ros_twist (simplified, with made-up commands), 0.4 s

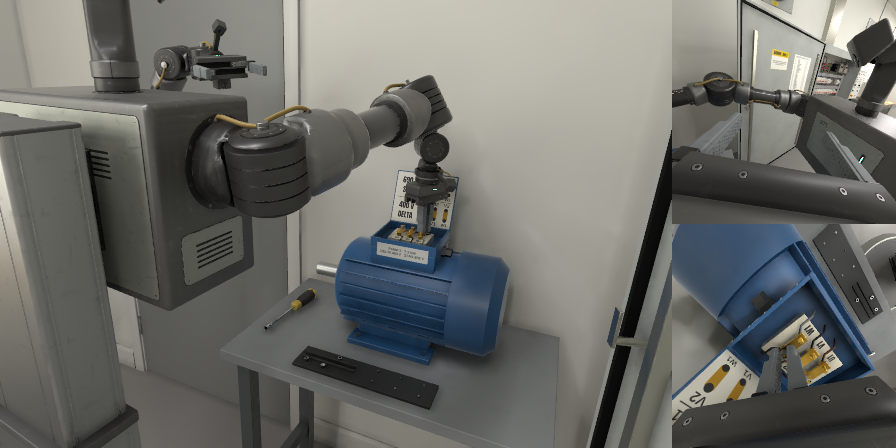R 680 -266 302, 0 0 -100, -93 37 0, 9. L 371 61 673, -46 -89 -7, -88 46 -6, 110. Base. Camera -395 -632 701, 81 47 -33, 51 -86 2

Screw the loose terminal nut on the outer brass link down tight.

right_twist: {linear: {x: 0.002, y: 0.000, z: 0.000}, angular: {x: 0.00, y: 0.00, z: -2.10}}
right_gripper: {position: 0.007}
left_twist: {linear: {x: 0.000, y: 0.000, z: 0.000}, angular: {x: 0.00, y: 0.00, z: 0.00}}
left_gripper: {position: 0.110}
cmd_vel: {linear: {x: 0.000, y: 0.000}, angular: {z: 0.000}}
